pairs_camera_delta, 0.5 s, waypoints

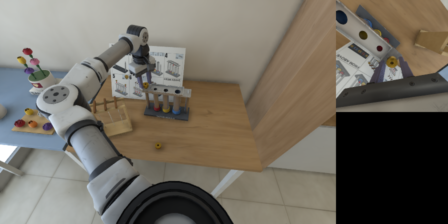R -108 -137 746, 2 65 76, -70 55 -45, 38. Base. Head 6 50. Camera 1457, 0 -64 -77

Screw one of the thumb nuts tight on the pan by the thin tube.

position x=+0 y=+0 z=+0 rotation rx=-1.2 ry=-43.1 rz=-50.4
